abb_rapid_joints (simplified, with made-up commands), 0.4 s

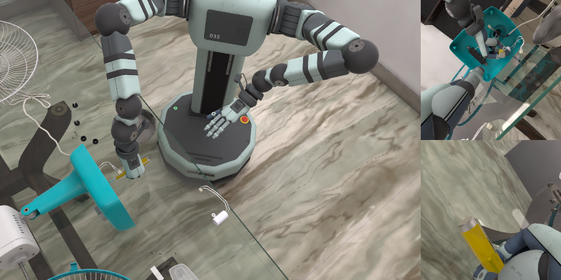R joints 118 20 30 80 32 -25 -70, 568 -227 56, -22 -35 -91, 67 62 -41, 0, tips 14 35 103, 15 42 104, 5 39 52, -9 36 47. L joints 120 33 44 144 15 49 -50, 386 35 101, 23 -18 -96, -74 60 -29, 25, tips 47 -87 62, 23 -122 80, 4 -126 89, -15 -121 82. Torso joints 639. Camera 1059 -27 1133, -51 3 -86, -13 99 11
T_ROB_R: MoveAbsJ [118.3,20.4,29.5,79.8,31.8,-24.6,-70.4], v10, fine, tool0;
T_ROB_R: g_MoveTo 0.0;
T_ROB_R: Set_thumb [13.9,35.5,102.8];
T_ROB_R: Set_index [14.6,42.0,103.7];
T_ROB_R: Set_middle [5.4,39.1,51.7];
T_ROB_R: Set_ring [-8.7,35.8,47.0];
T_ROB_L: MoveAbsJ [120.1,33.1,44.1,144.1,14.8,49.1,-50.3], v10, fine, tool0;
T_ROB_L: g_MoveTo 24.5;
T_ROB_L: Set_thumb [46.9,-87.0,62.1];
T_ROB_L: Set_index [22.7,-121.9,80.0];
T_ROB_L: Set_middle [3.8,-126.2,89.1];
T_ROB_L: Set_ring [-14.9,-121.3,82.1];
Set_torso [639.1];

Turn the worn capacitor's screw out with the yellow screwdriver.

T_ROB_R: MoveAbsJ [119.5,35.6,31.7,91.9,19.0,-9.5,-72.1], v200, fine, tool0;
T_ROB_R: Set_thumb [16.5,64.4,85.8];
T_ROB_R: Set_index [19.7,17.0,87.7];
T_ROB_R: Set_middle [5.4,37.8,52.3];
T_ROB_R: Set_ring [-8.6,35.8,46.9];
T_ROB_L: MoveAbsJ [120.2,33.0,44.1,144.0,14.8,49.0,-50.1], v10, fine, tool0;
T_ROB_L: Set_thumb [47.0,-86.9,62.7];
T_ROB_L: Set_index [22.7,-122.1,80.0];
T_ROB_L: Set_middle [3.8,-128.8,85.6];
T_ROB_L: Set_ring [-14.9,-121.4,82.1];
